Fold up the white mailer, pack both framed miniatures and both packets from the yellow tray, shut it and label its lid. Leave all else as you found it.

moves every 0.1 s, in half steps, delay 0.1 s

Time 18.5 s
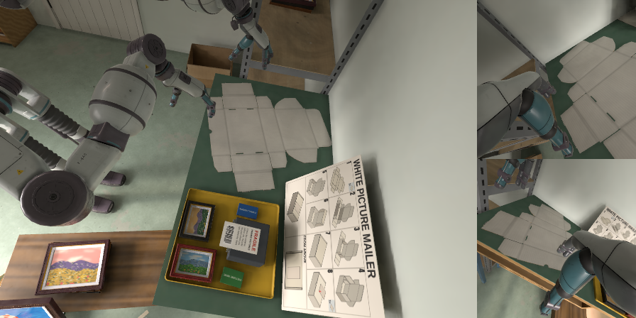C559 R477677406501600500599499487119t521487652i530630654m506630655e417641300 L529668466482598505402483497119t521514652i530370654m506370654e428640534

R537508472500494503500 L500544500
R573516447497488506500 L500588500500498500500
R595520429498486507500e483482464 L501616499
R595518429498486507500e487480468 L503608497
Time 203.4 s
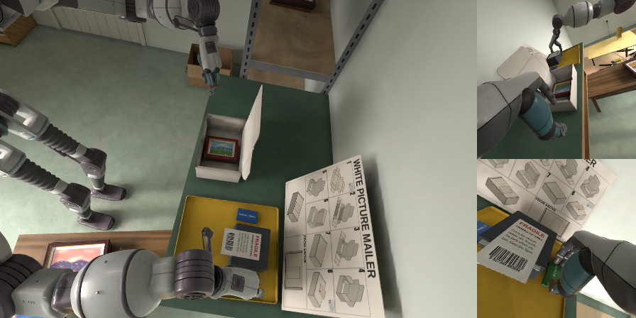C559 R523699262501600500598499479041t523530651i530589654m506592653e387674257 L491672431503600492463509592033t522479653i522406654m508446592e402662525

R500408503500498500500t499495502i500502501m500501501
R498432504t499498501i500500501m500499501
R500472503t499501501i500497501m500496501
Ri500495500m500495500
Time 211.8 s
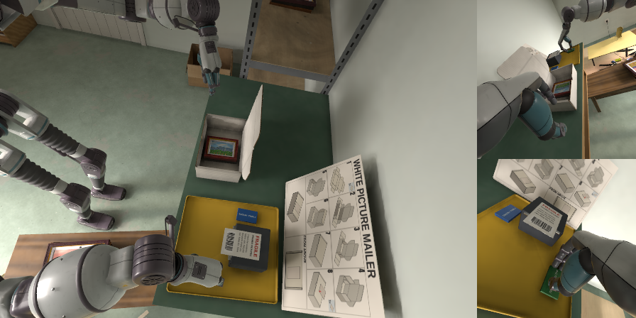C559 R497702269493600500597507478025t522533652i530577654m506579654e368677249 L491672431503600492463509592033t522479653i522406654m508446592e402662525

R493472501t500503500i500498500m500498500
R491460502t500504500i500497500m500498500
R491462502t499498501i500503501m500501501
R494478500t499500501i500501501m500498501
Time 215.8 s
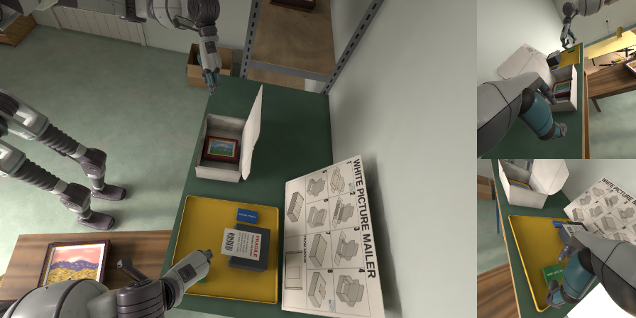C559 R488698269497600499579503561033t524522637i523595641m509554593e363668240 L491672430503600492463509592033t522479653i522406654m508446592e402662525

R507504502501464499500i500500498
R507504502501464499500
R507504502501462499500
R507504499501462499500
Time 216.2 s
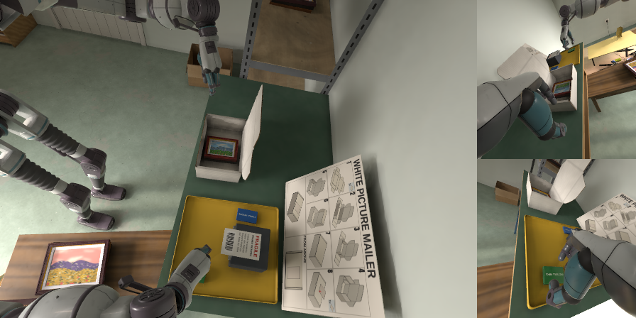C559 R490699269498600499561502579032t524522636i524594638m509554593e369667242 L491672430503600492463508592033t522479653i522406654m508446592e402662525

R508504500501464499500
R508504500501464499500
R508504500500462500500
R510504499500462500500
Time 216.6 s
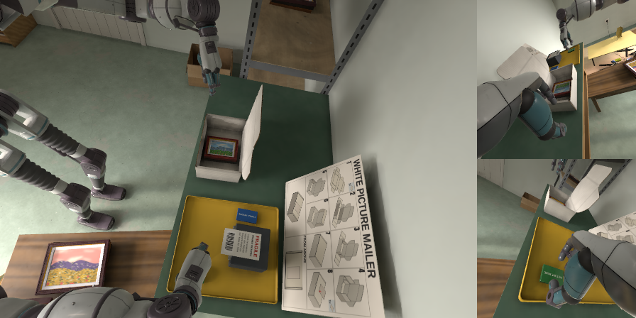C559 R491700269500600500538500593032t524522636i524594638m509554593e376666244 L491672430503600492463508592033t522479653i522406654m508446592e402662525

R510504502500466500500
R506502500500478500500
hold
hold
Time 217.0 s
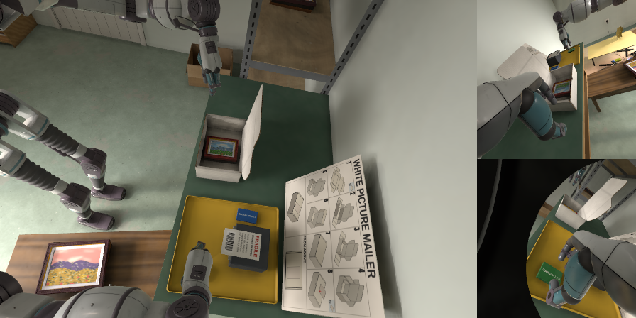C559 R493701269500600500518500598032t524522636i524594638m509554593e384664247 L491672430503600492463508592033t522479653i522406654m508446592e402662525

hold
R503516503501502501500
R503530506503504500500
R503536506
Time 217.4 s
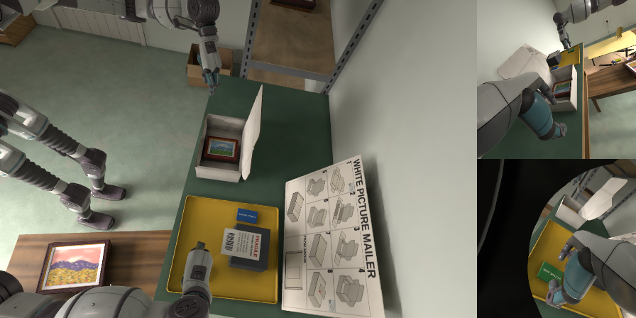C559 R493703269500600500519500598032t524522636i524594638m509554593e384664248 L491672430503600492463509592033t522479653i522406654m508446592e402662525

R501526501
R500524500
R497522500
R499514501
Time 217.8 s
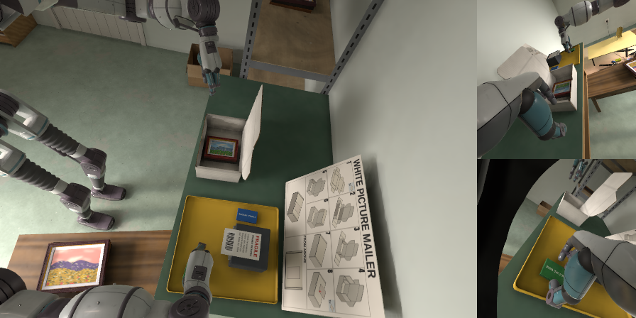C559 R493708270500600501520499598032t524522636i524594638m509554593e384666249 L491672430503600492463509592033t522479653i522406654m508446592e402662525

R500506500
hold
hold
R500508500t501503497i501496497
Rt500505497i501495497
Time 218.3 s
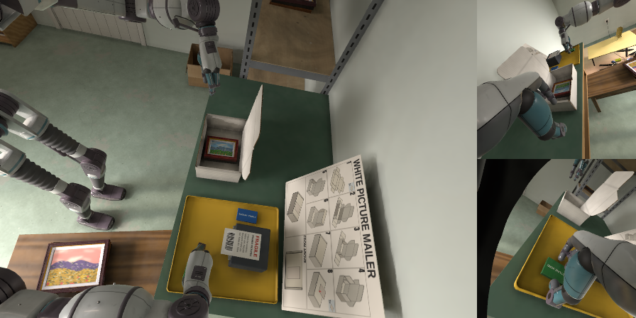C559 R493709270500600501520499598031t524523635i524594637m509554593e383667249 L491672431503600492463509592033t522479653i522406654m508446592e402662525

R500508500i501495498
R500506500i501496500
Rt500502500i500495500
Rt500498501i500499500
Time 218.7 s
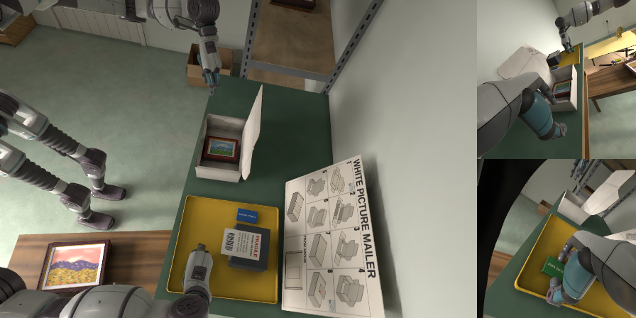C559 R493710270500600500520500598026t524526633i525588635m509554593e383667249 L491672431503600492463509592033t522479653i522406654m508446592e402662525

Rt500501501i500498499m500500499
Rt500504500i500497498m500499496
Rt500506499i501495498
Rm500500496
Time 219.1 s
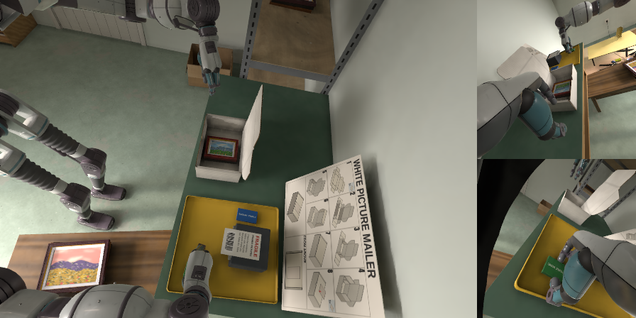C559 R493710270500600500520500598025t524526634i525587634m509554591e383667249 L491672431503600492463509592033t522479653i522406654m508446592e402662525

Rt501507498i501493499m500500496
Rm500500496
Rm500500496
Rt500506498m500500496
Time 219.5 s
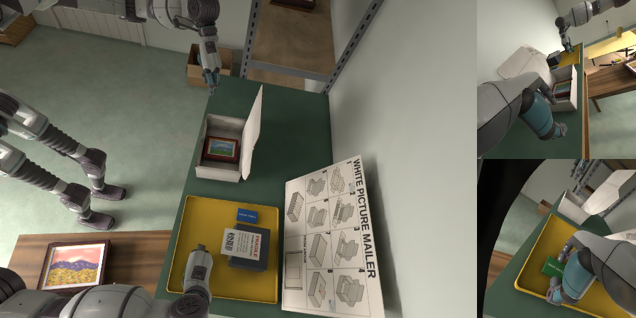C559 R493710270500600500520500598023t524527634i525586635m509554586e383667249 L491672431503600492463509592033t522479653i522406654m508446592e402662525

R501504501m500500496
R500496500
R500488500500500500500m500501497
R500480500
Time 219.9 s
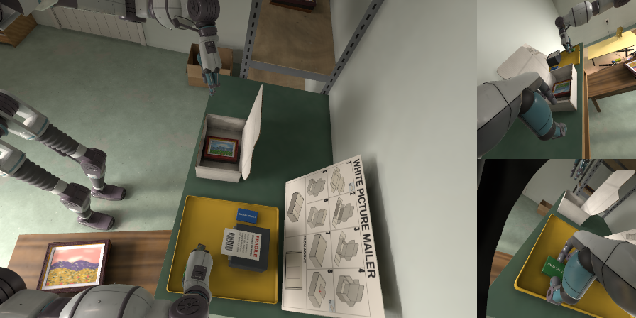C559 R493709270500600500520500598023t524527634i525587635m509554581e383667249 L491672430503600492463509592033t522479653i522406654m508446592e402662525

R500478500
R500484500m500501499
hold
R500500500
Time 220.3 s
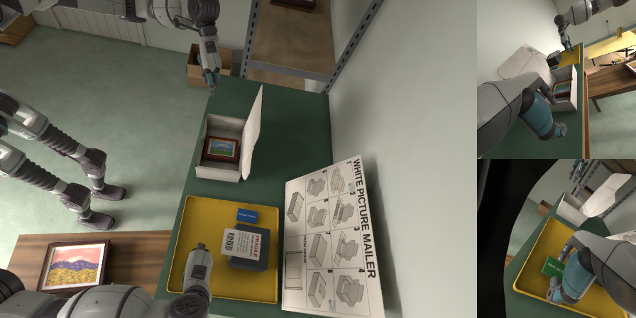C559 R493705270500600500520500598024t524527634i525587635m509555579e383666248 L491672430503600492463509592033t522479653i522406654m508446592e402662525

hold
R500496500
R500468500
R500436500
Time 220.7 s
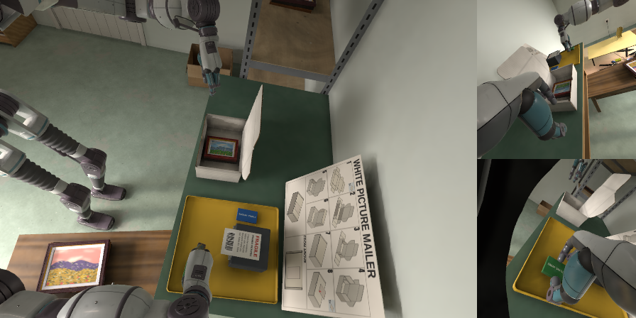C559 R493705270500600500520500598024t524527634i525587635m509556579e383666248 L491672430503600492463509592033t522479653i522406654m508446592e402662525

R501408507
R503404521e517468489
R510432556
R519468589
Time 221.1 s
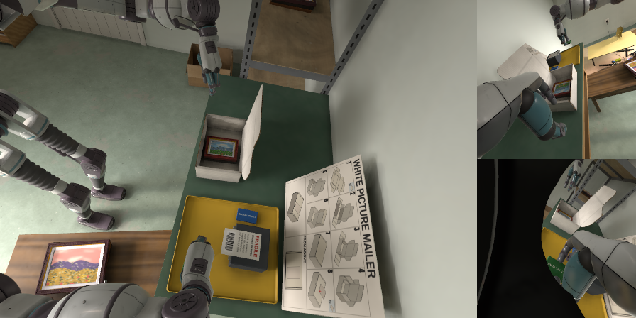C559 R494687273501600500520500598024t524527634i525587635m509556579e386661246 L491672430503600492463509592033t522479653i522406654m508446592e402662525

R522494610500502503500
R523496611
R522500613500504500500
R521500611
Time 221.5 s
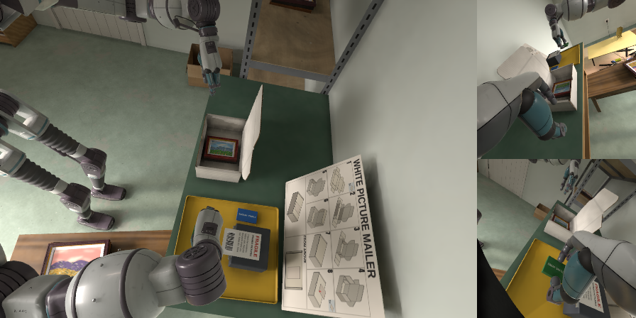C559 R498685294499600499522501598024t524527634i525587635m509556579e392663252 L491672431503600492463508592033t522479653i522406654m508446592e402662525

R521500611
R522500613501502499500
R522502613
R522500613500502500500
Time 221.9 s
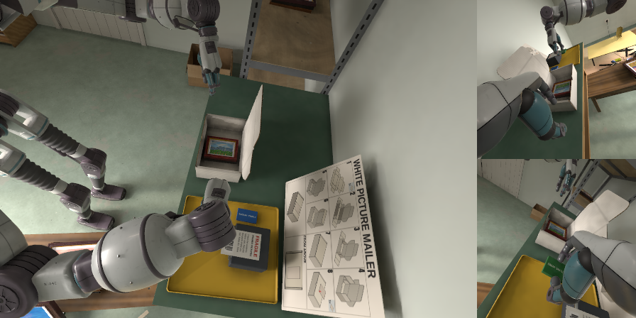C559 R503685317500600500524500597024t524527634i525587635m509556579e400666262 L491672430503600492463508592033t522479653i522406654m508446592e402662525

R521498611500502500500
R521498611501504499500
R521500611
R521500611
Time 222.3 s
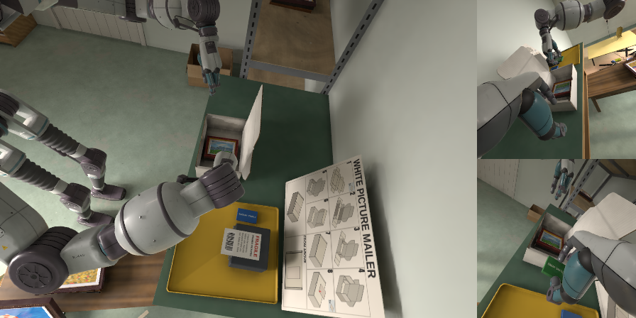C559 R507685340499600500526500597024t524527634i525587635m509556579e408669273 L491672430503600492463508592033t522479653i522406654m508446592e402662525

R522500613500502500500
R522500613
R521500611500504497500
R521498611
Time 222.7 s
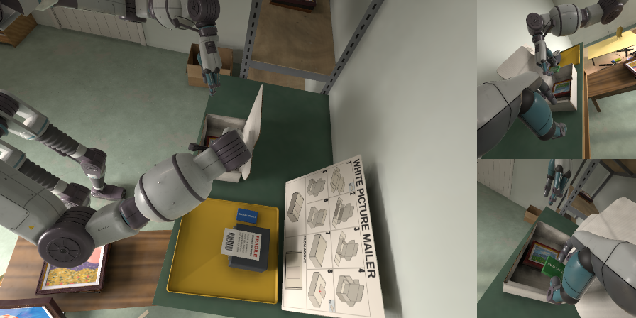C559 R512685363499600500527501596024t524527634i525587635m509556579e417669287 L491672430503600492463508592033t522479653i522406654m508446592e402662525

R522500610
R521500603500502500500
R513500567
hold
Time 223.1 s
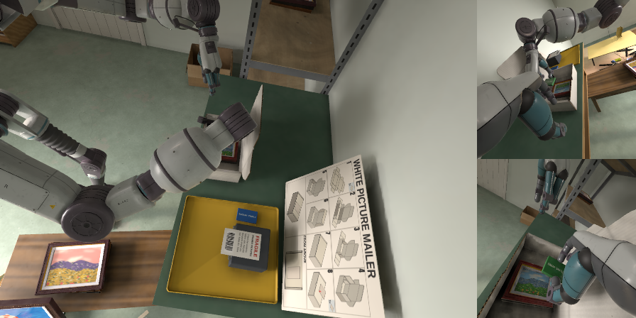C559 R516685385499600500528501596024t524527634i525587635m509556579e424668302 L491672430503600492463508592033t522479653i522406654m508446592e402662525

hold
R499500496
R499500499501500499500
hold
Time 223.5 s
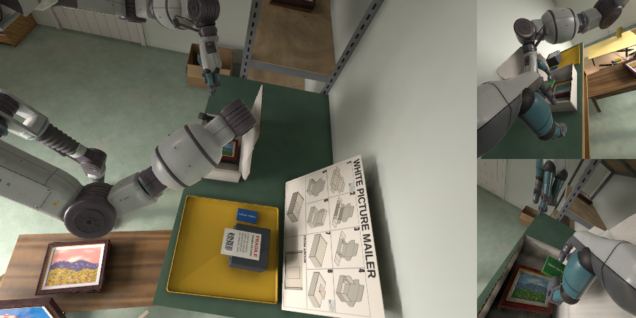C559 R517685386500600500529500596024t524527634i525587635m509556579e425668304 L491672430503600492463509592033t522479653i522406654m508446592e402662525

R503514500
R504536499
R503556497
R501562499
